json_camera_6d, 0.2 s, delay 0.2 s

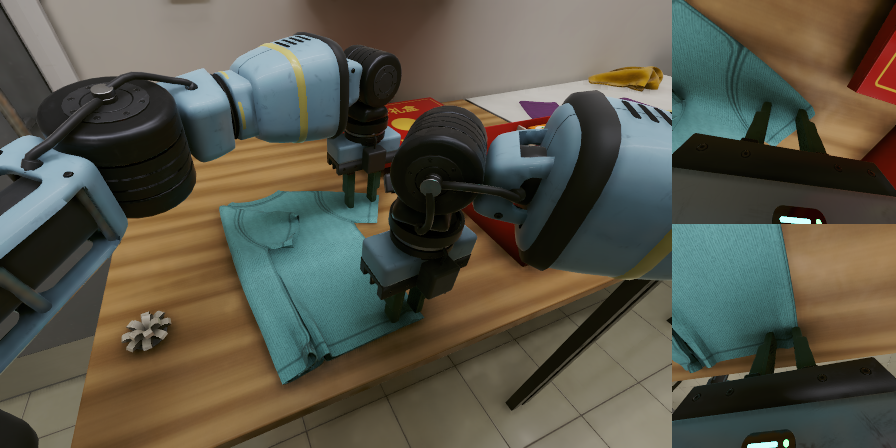R 86 104 391, 0 76 65, 91 -27 31, 24. L 45 -50 566, 0 75 66, 91 -28 31, 35. Base. Head 17 41. Camera 350, 0 -75 -66
{"right": {"position": [0.086, 0.104, 0.391], "rotation": [-0.414, -0.594, 0.690, 0.910, -0.271, 0.312], "gripper": 0.024}, "left": {"position": [0.045, -0.050, 0.566], "rotation": [-0.418, -0.598, 0.684, 0.909, -0.278, 0.311], "gripper": 0.035}, "base": [0.000, 0.000, 0.000], "head": [0.302, 0.719]}

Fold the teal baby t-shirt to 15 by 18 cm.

{"right": {"position": [0.087, 0.106, 0.392], "rotation": [-0.413, -0.594, 0.690, 0.911, -0.278, 0.306], "gripper": 0.027}, "left": {"position": [0.043, -0.048, 0.567], "rotation": [-0.417, -0.597, 0.685, 0.909, -0.277, 0.312], "gripper": 0.030}, "base": [0.000, 0.000, 0.000], "head": [0.301, 0.719]}
